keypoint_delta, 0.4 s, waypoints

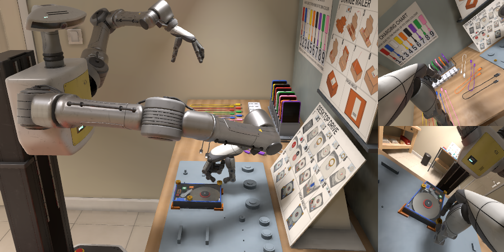R 84 610 1004, -4 100 3, -98 -4 18, 12, tips 16 31 122, 18 71 124, 7 47 79, -11 44 70. L -18 327 1559, 0 100 0, -100 0 9, 104, tips 9 10 133, 25 -112 135, 6 -113 135, -11 -113 131. Base. Camera 662, -1 38 92, 100 2 0

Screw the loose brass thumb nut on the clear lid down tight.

R497498505489500512515500460t500500501i500500500m500500501r500499501 L500499500499500500499501499 B500500500
